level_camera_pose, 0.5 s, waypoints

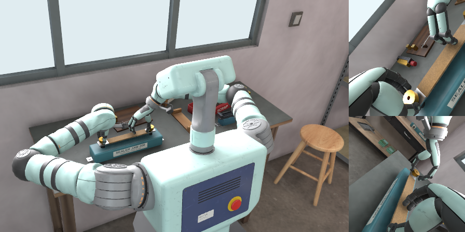R -64 850 1142, 0 100 0, -94 0 -35, 41, tips 19 12 105, 18 65 105, 4 66 105. L -204 850 1063, 0 100 0, 35 0 -94, 30, tips 15 -23 103, 18 -66 106, 3 -66 106. Base. Camera 1787, 5 56 83, 100 -9 0
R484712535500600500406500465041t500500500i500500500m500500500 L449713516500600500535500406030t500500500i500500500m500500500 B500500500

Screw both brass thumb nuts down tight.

R494712539499600500406499465039t495502500m499500500 L449712516499600500535500406031t500502500
